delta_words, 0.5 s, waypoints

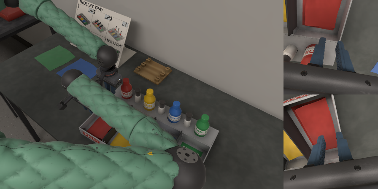R -233 783 613, 7 98 16, -82 -4 57, 22. L -147 784 723, -3 100 2, -82 -4 57, 22. Base. Camera 922, 0 75 67, 100 0 0

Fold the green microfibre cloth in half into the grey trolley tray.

R left 152 down 1 away 137 tipnear 1 cw 2 tipright 2 L left 149 down 1 away 136 tipnear 1 cw 2 tipright 2 B500500500
